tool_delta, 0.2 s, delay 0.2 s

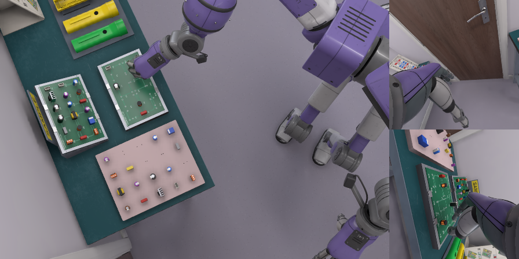R -144 1207 448, -51 77 37, -63 -4 -78, 9, tips 15 30 124, 15 64 125, 6 44 73, -10 40 66. L 327 1027 -41, 1 100 0, 53 0 85, 96, tips 15 12 123, 21 -106 124, 4 -106 125, -13 -107 122. Base. Camera 2048, 2 98 21, 100 -2 0

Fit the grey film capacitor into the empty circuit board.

R481501495500556500501t500500500i500500500m501500501r500500500 L500500500
